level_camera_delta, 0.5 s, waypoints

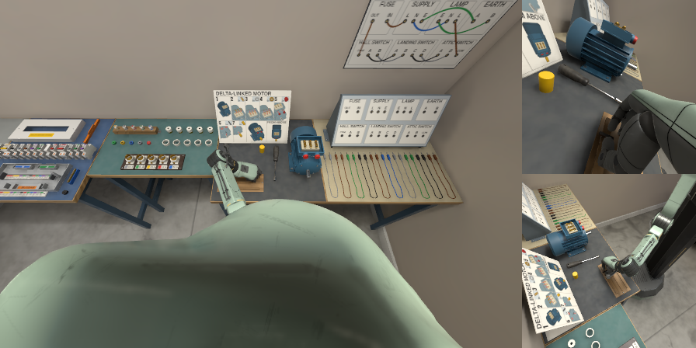R -59 887 481, 2 99 17, 99 0 -11, 4, tips 22 40 129, 24 74 131, 8 52 90, -13 48 80. Base. Camera 914, 0 88 48, 100 0 0

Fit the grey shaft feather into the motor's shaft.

R508513499500498500499t500500500i500500500m499500500r500500499 B500500500
